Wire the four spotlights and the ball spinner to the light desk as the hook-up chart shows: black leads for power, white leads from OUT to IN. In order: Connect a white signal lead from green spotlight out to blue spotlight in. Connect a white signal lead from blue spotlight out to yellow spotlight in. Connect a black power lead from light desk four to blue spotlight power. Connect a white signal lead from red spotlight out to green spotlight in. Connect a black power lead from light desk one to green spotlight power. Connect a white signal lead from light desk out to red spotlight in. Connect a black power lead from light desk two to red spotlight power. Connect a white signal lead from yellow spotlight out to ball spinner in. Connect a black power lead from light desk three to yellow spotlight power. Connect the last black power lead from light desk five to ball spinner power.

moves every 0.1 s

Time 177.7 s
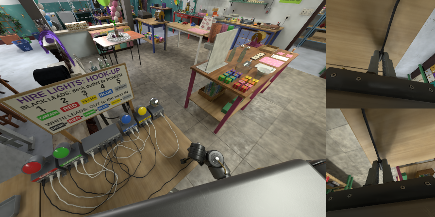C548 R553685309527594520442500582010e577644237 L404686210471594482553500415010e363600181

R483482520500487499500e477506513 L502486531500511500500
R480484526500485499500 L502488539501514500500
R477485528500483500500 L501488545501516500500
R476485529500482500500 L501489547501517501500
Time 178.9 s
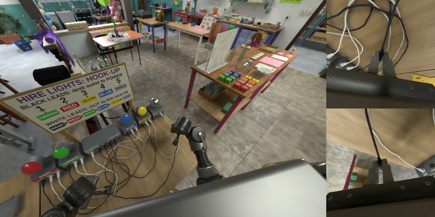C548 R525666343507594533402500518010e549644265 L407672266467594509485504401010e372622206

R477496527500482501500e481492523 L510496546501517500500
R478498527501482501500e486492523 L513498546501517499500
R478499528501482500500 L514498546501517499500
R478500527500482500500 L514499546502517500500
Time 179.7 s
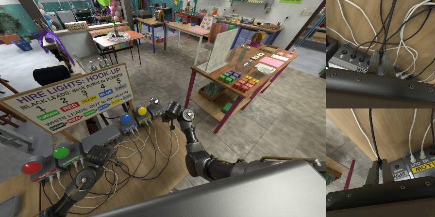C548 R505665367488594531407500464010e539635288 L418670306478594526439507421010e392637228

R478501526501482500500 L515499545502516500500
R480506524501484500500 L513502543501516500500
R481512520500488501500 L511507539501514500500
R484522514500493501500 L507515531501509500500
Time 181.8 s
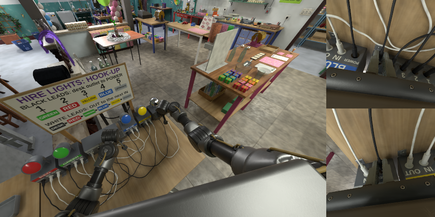C548 R488682384481594528419501441010e544622310 L422682337487594532419509442010e420643244

R497499504 L497500504
hold
hold
R496500505 L496500506
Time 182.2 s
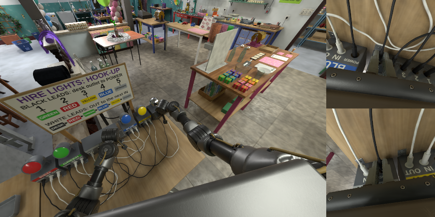C548 R488682385481594527419501441010e543622311 L422682338487594532419509441010e420643245

R494500508 L494500508
R492500511 L492500511
R490499513 L490500513
R491499513 L490500513
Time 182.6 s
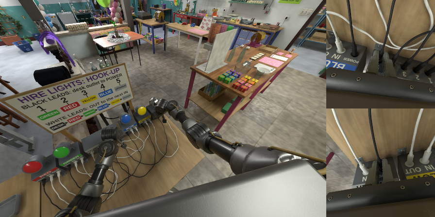C548 R486682388481595527419500441010e540619315 L420682340487594531419509442010e420643248

R493500509
R495499506 L495500506
R498499503 L498500503
R499499501 L500500501
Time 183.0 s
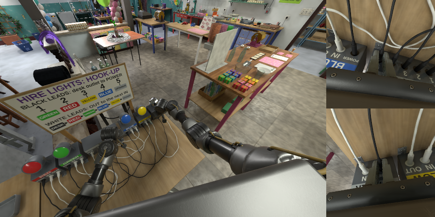C548 R486682387481595527419500441010e541620313 L420682339487594531419509441010e420643246

R500499499501500501500 L501500499
R500499499 L501500498
R500499499
hold
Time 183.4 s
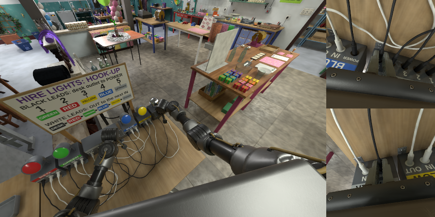C548 R487682386481594527419500441010e543621311 L421682338487594533419509441010e420643244

hold
R500499499500500500511 L500500499500500500511
R500499500
hold
L500499500
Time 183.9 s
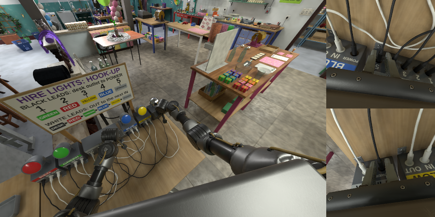C548 R487682386481594527419500441021e542621312 L421682338486593533419509441021e420643244

R501498499 L501497499
R502495497 L502493497
R504490495 L503488493
R507485493 L504483488
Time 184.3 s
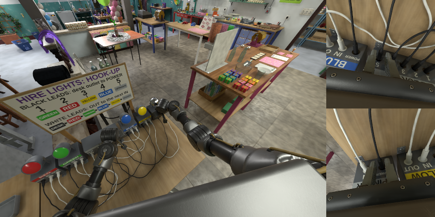C548 R488680385481594527419500441021e543622310 L422679337487593533419509441021e418643243

R512480489501500501500 L505478481
R517477486502500501505 L504476474501500501506
R522477482505500502500 L502476466502500502500
R524475479509500503512 L501476460503500503512
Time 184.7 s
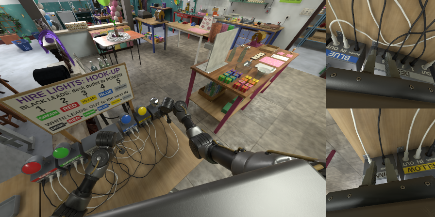C548 R495670379479593531419501441024e545629301 L423670326485593535419509442027e407642237

R528475475512500504500 L500476456504500504500
R529474474514500505505 L499476454504500504505
R528476475514500505500e509520459 L498478455504499504500
R526479478512500504500e507515465 L499480460503499503500
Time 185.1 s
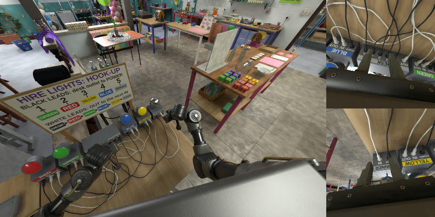C548 R507659369473583549419507442038e549639284 L423659307479589541419508442038e386634230

R519485484509500503500e503509474 L499485471502500502500
R511490490506499502500e500505483 L500491481501500501500
R505496496 L500496491501500501500
R501499499501500501503
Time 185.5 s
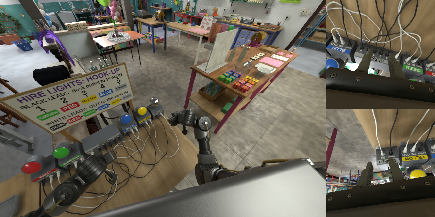C548 R513654364470577556419510443038e549642275 L423654298477587543419508442038e379630226

hold
hold
hold
hold
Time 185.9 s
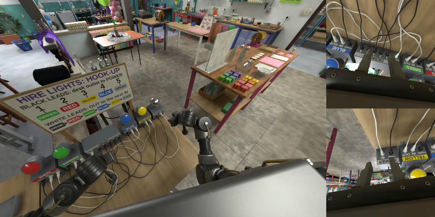C548 R513654364470577557419510443041e550642275 L423654298477587543419507442038e379630226

hold
hold
hold
hold
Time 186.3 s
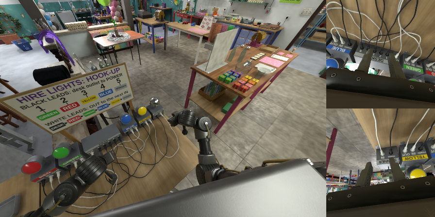C548 R513654364470577557419510443041e551642275 L423655298477587543419507442038e379630226

hold
hold
hold
hold
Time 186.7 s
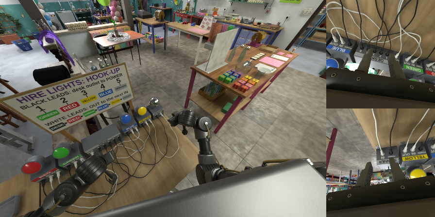C548 R513654364470577557419510443041e550642275 L423655298477587543419507442038e379630226

done
